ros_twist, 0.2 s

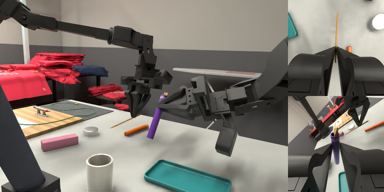R 293 -42 135, -17 95 -26, 82 -2 -57, 14. L 370 76 83, -23 2 -97, 38 92 -7, 3. Camera -141 -219 256, 87 45 -20, 47 -88 3

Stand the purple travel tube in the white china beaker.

right_twist: {linear: {x: 0.000, y: 0.000, z: 0.000}, angular: {x: 0.00, y: 0.00, z: 0.00}}
right_gripper: {position: 0.010}
left_twist: {linear: {x: 0.008, y: -0.114, z: 0.237}, angular: {x: -0.64, y: -0.71, z: -0.01}}
left_gripper: {position: 0.000}
